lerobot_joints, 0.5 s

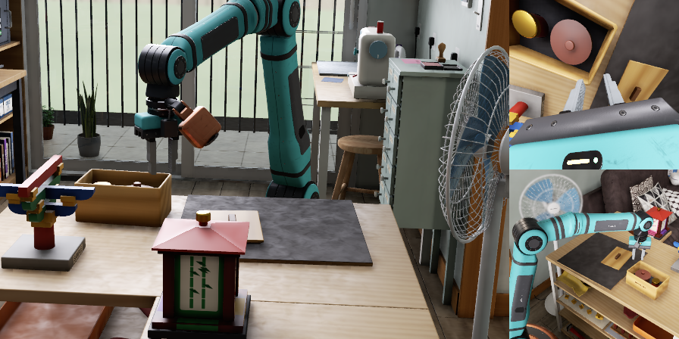R joints 12 12 90 0 78 -57, 763 -146 130, -1 0 -100, -71 70 0, 35. Camera 2402 488 613, -93 -24 -27, -26 97 3
{"j1.pos": 11.6, "j2.pos": 12.2, "j3.pos": 90.3, "j4.pos": -0.4, "j5.pos": 77.7, "j6.pos": -56.9, "grip.pos": 32}

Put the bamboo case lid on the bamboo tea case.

{"j1.pos": 1.8, "j2.pos": 11.7, "j3.pos": 92.9, "j4.pos": -0.1, "j5.pos": 75.5, "j6.pos": -29.4, "grip.pos": 32}
